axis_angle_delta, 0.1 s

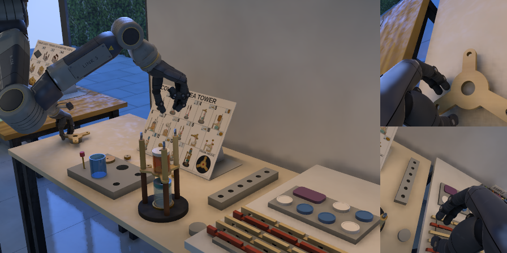R 463 -401 396, 0 0 -100, 99 17 0, 25, tips 15 27 124, 24 67 126, 7 67 126, -10 40 66, -21 39 60. L 237 482 30, 0 0 -100, -57 -82 0, 40, tips 15 -19 125, 23 -74 126, 6 -74 125, -10 -40 66, -21 -39 59. Base. Camera 130 -1524 772, 31 89 -35, 94 -33 -2

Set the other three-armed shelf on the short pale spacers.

right position: 0.0 0.0 0.0; gripper: 2.5; thumb: 0.0 0.0 0.0; index: 0.0 0.0 0.0; middle: 0.0 0.0 0.0; ring: 0.0 0.0 0.0; little: 0.0 0.0 0.0
left position: 0.0 0.0 0.0; gripper: 2.9; thumb: 0.0 -0.7 0.0; index: 0.0 0.5 0.0; middle: 0.0 0.5 0.0; ring: 0.0 0.0 0.0; little: 0.1 0.0 -0.1
base: 0.0 0.0 0.0
